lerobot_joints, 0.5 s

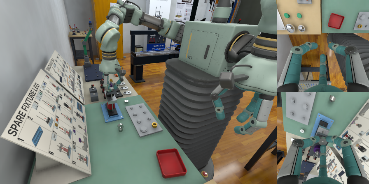R joints 110 16 -118 89 -97 88 -133, 524 -79 189, 0 -8 -100, 99 -12 1, 22, tips 0 -19 146, 16 9 146, -17 11 147. L joints 137 75 -115 127 -111 123 -52, 328 367 302, -1 -1 -100, 49 -87 0, 36, tips 0 26 146, 22 -13 147, -22 -13 147. Torso joints 358. Base. Camera 630 490 505, -35 -79 -51, -92 38 4
{"right_j1.pos": 110.2, "right_j2.pos": 15.9, "right_j3.pos": -117.5, "right_j4.pos": 89.4, "right_j5.pos": -96.9, "right_j6.pos": 87.5, "right_j7.pos": -132.7, "right_grip.pos": 15, "right_thumb_x.pos": 0.0, "right_thumb_y.pos": -18.7, "right_thumb_z.pos": 146.1, "right_index_x.pos": 16.0, "right_index_y.pos": 9.3, "right_index_z.pos": 146.2, "right_middle_x.pos": -16.6, "right_middle_y.pos": 10.5, "right_middle_z.pos": 147.1, "left_j1.pos": 137.2, "left_j2.pos": 74.7, "left_j3.pos": -115.0, "left_j4.pos": 127.2, "left_j5.pos": -110.8, "left_j6.pos": 123.4, "left_j7.pos": -51.7, "left_grip.pos": 25, "left_thumb_x.pos": 0.0, "left_thumb_y.pos": 26.1, "left_thumb_z.pos": 146.4, "left_index_x.pos": 22.0, "left_index_y.pos": -12.6, "left_index_z.pos": 146.8, "left_middle_x.pos": -22.5, "left_middle_y.pos": -13.1, "left_middle_z.pos": 146.8, "t1.pos": 358.2, "forward.pos": 0.0, "left.pos": 0.0, "turn_left.pos": 0.0}

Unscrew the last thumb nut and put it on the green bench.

{"right_j1.pos": 110.1, "right_j2.pos": 16.4, "right_j3.pos": -115.0, "right_j4.pos": 89.0, "right_j5.pos": -98.6, "right_j6.pos": 91.2, "right_j7.pos": -67.3, "right_grip.pos": 18, "right_thumb_x.pos": 0.0, "right_thumb_y.pos": -21.0, "right_thumb_z.pos": 145.9, "right_index_x.pos": 18.0, "right_index_y.pos": 10.6, "right_index_z.pos": 145.8, "right_middle_x.pos": -18.1, "right_middle_y.pos": 10.4, "right_middle_z.pos": 146.1, "left_j1.pos": 137.1, "left_j2.pos": 74.7, "left_j3.pos": -115.0, "left_j4.pos": 127.1, "left_j5.pos": -110.8, "left_j6.pos": 123.4, "left_j7.pos": -51.7, "left_grip.pos": 25, "left_thumb_x.pos": 0.0, "left_thumb_y.pos": 26.1, "left_thumb_z.pos": 146.4, "left_index_x.pos": 22.4, "left_index_y.pos": -12.7, "left_index_z.pos": 146.9, "left_middle_x.pos": -22.7, "left_middle_y.pos": -13.4, "left_middle_z.pos": 146.9, "t1.pos": 358.2, "forward.pos": 0.0, "left.pos": -0.1, "turn_left.pos": 0.0}
